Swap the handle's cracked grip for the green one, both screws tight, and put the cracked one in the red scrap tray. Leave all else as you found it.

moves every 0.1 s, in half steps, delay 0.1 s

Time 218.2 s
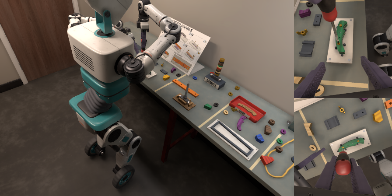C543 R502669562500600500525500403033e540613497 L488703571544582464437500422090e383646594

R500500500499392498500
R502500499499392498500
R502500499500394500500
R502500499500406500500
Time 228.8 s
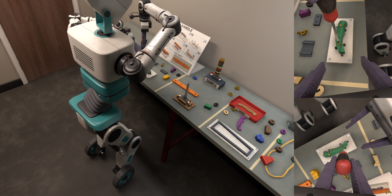C543 R503669562500600500486500599033e537602495 L488703571545582464437500422090e383646594

R500500503500400500500
R498500501500392500500
R498500501500392500500
R497500500501392502500
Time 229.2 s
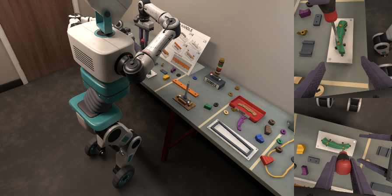C543 R503669562500600500421500562033e538606496 L488703571544582464437500422090e383646594

R499500498501392502500
R499500498500392500500
R498500501500392500500
R497500500500392500500
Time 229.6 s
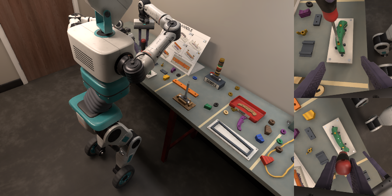C543 R502669562500600500403500474033e539610497 L488703571544582464437500422090e383646594

R499500498500392500500
R499498498500390500500
R500500500500390500500
R499500498500392500500
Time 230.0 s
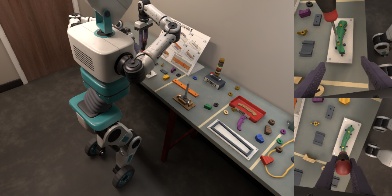C543 R502669562500600500446500416033e539612497 L488703571544582464437500422090e383646594

R499500498500392500500
R500500497500392500500
R500500497500392500500
R502500499500392500500
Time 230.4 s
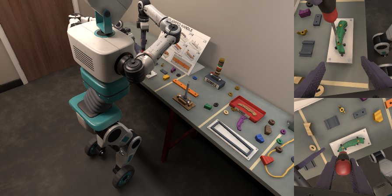C543 R502669561500600500535500406033e540615498 L488703571544582464437500422090e383646594

R502498499499392498500
R502498499499390498500
R502500499500392500500
R502500499500406500500
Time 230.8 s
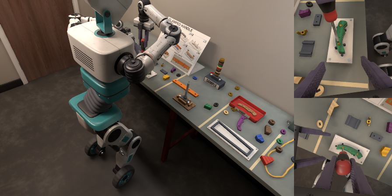C543 R502669561500600500588500453033e540616498 L488703571545582464437500422090e383646594

R500500500500426500500
R498500501500458500500
R500500500500486500500
hold
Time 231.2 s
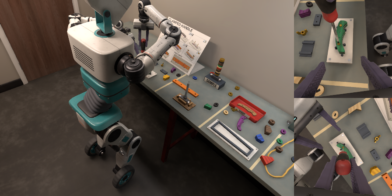C543 R502669561500600500600500497033e540617498 L488703571544582464437500422090e383646594

hold
R500504500
R500508500
R500508500
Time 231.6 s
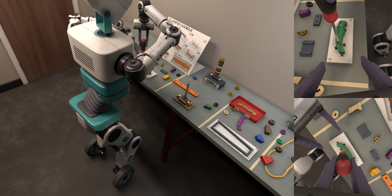C543 R502670561500600500600500497033e540617498 L488703571544582464437500422090e383646594

R500508500500506500500
R500506500500534500500
R500504500500568500500
R498504501500592500500
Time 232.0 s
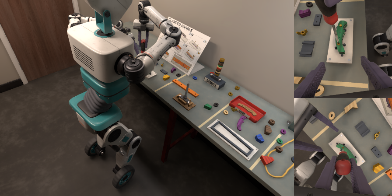C543 R502671561500600500598500479033e540618498 L488703571545582464437500422090e383646594

R498504501500606500500
R498504501500610500500
R498504501500610500500
R500504503500610500500
